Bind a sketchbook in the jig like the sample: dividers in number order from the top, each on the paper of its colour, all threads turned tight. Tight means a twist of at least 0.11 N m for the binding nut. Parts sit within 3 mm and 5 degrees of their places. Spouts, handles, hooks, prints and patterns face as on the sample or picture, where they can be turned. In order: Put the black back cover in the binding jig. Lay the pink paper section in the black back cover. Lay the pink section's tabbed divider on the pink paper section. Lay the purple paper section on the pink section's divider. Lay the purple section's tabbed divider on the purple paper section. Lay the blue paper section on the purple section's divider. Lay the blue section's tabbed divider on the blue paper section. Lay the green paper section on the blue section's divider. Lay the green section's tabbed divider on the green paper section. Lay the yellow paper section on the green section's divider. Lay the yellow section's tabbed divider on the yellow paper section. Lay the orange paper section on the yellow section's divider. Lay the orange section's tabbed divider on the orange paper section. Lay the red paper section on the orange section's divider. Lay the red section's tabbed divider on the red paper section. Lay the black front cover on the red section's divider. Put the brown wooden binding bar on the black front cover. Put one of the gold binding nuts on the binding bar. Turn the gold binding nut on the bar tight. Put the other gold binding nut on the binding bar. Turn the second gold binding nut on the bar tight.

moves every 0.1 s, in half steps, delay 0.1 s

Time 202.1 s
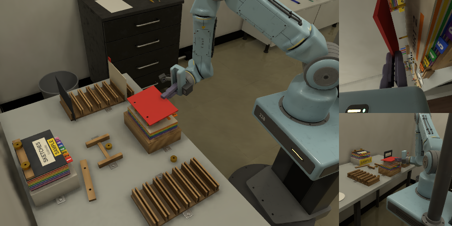C542 R504655434433512427509599508003e542568461

hold
R500502500
R500506500
R500510500500502500500
R500516500
R500524498
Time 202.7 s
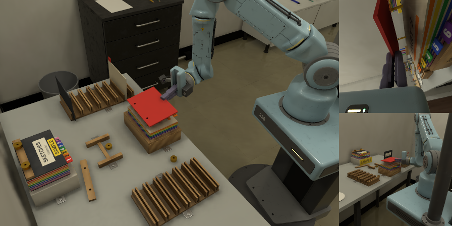C542 R504657434432512427509599508003e541570461

R500528500
R500522500
R500514500
R500506500
R500502500
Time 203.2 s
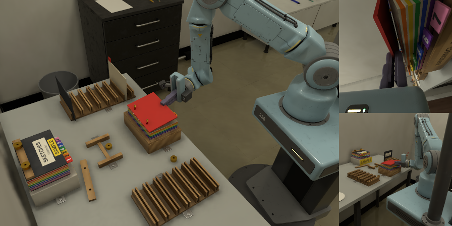C542 R504662433432512427509599508003e539575463

hold
hold
R500500500500500500513
hold
hold
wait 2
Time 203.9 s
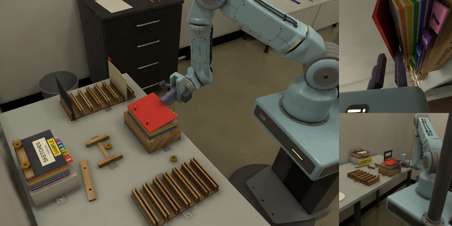C542 R504662433432512427509599508019e539575463

hold
R504500502
R510500506
R518498512
R528494520
R528486522502496502500
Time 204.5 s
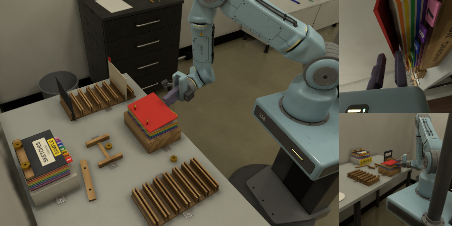C542 R508662436432512427510599508019e540575466

R520476524506492504500
R504472520512484508500
R488476518520472514500
R476482520528460518500
R470488520532454520500
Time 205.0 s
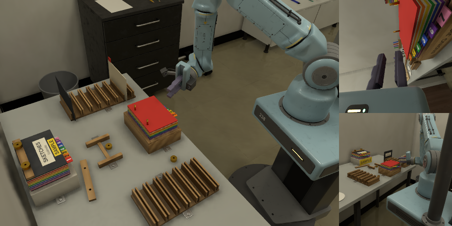C542 R508656442447518417496597524019e545568467

R468490520534454522500
R468492520534454522500
R468492522534454522500
R468490524534454522500
R468490524536452524500
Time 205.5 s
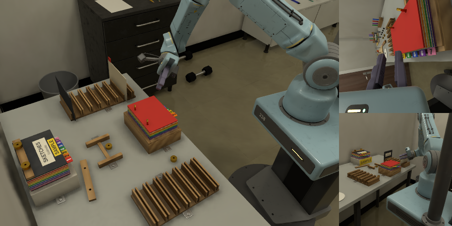C542 R500653447478538410465583543019e545566465

R468492524534454522500
R466492526534454522500
R466492526534454522500
R466492526534452522500
R466492528534452522500
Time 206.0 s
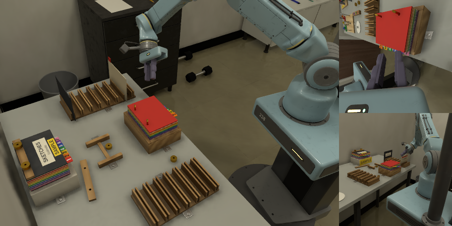C542 R490650455507567426426553541019e543567460

R464492528534454524500
R464492530534454524500
R462490530536454522500
R462490530536454522500
R462490530534454522500
